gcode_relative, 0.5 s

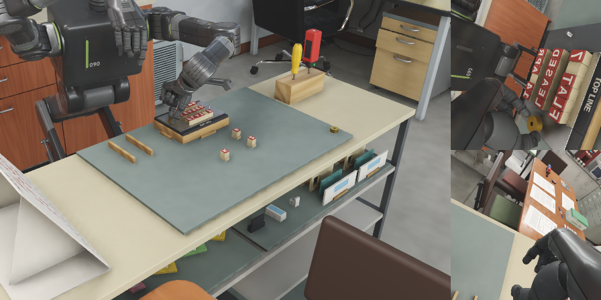R 609 -103 323, 0 0 -100, 100 1 0, 21, tips 15 22 124, 15 72 126, 6 43 74, -10 40 66, -22 39 60. L 502 51 71, -10 -33 -94, 96 -28 -1, 13, tips 16 -27 125, 15 -65 125, 7 -45 63, -10 -42 56, -22 -42 51. Base. Camera 1717 -581 793, -71 48 -52, 54 84 4

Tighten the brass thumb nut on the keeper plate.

T1 G91 G1 X-0.1 Y0.6 Z0.1 A0.0 B0.0 C0.0 S21.7
T2 G91 G1 X-1.6 Y0.0 Z9.5 A0.2 B-0.7 C49.3 S18.2
T2 M100 (thumb) -0.9 3.2 0.0
T2 M100 (index) 0.0 -3.6 -0.1
T2 M100 (middle) -1.0 0.4 7.1
T2 M100 (ring) 0.1 0.6 7.7
T2 M100 (little) -0.2 2.2 6.1
